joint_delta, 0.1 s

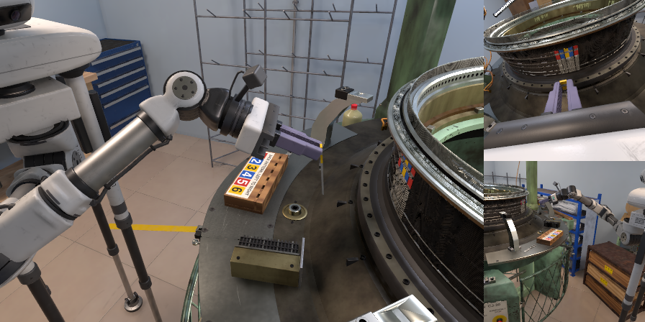R joints 33 98 -61 108 -119 65 -133, 807 262 1309, 76 52 -38, 56 -83 -1, 11. Torso joints 682. Base. Camera 1046 -135 1575, -60 59 -53, 72 70 -4

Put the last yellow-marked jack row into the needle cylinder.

R486478499399543415367489 B500500500
